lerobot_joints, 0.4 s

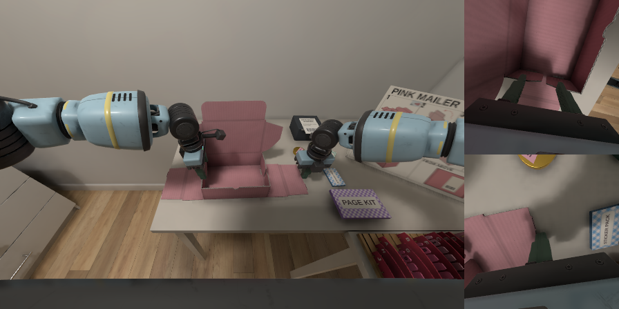R joints 122 42 -122 91 95 -63 44, 535 -285 12, 0 -1 -100, 3 -100 1, 0. L joints 122 28 -109 97 92 -67 -20, 519 99 82, 7 -11 -99, -100 -3 -7, 61. Torso joints 413. Base. Head 0 48. Camera 186 -1 518, 67 0 -74, 0 -100 0
{"right_j1.pos": 122.4, "right_j2.pos": 42.2, "right_j3.pos": -122.0, "right_j4.pos": 90.5, "right_j5.pos": 94.8, "right_j6.pos": -63.1, "right_j7.pos": 43.9, "right_grip.pos": 0, "left_j1.pos": 122.4, "left_j2.pos": 28.2, "left_j3.pos": -108.6, "left_j4.pos": 97.3, "left_j5.pos": 92.5, "left_j6.pos": -66.8, "left_j7.pos": -20.3, "left_grip.pos": 56, "t1.pos": 413.2, "forward.pos": 0.0, "left.pos": 0.0, "turn_left.pos": 0.0, "pan.pos": 0.0, "tilt.pos": 48.0}

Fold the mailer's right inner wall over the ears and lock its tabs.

{"right_j1.pos": 123.1, "right_j2.pos": 42.5, "right_j3.pos": -120.9, "right_j4.pos": 91.3, "right_j5.pos": 95.9, "right_j6.pos": -63.5, "right_j7.pos": 42.9, "right_grip.pos": 0, "left_j1.pos": 120.6, "left_j2.pos": 27.9, "left_j3.pos": -109.4, "left_j4.pos": 96.2, "left_j5.pos": 92.4, "left_j6.pos": -66.0, "left_j7.pos": -21.0, "left_grip.pos": 58, "t1.pos": 412.2, "forward.pos": -0.1, "left.pos": 0.2, "turn_left.pos": 0.0, "pan.pos": -0.1, "tilt.pos": 48.0}
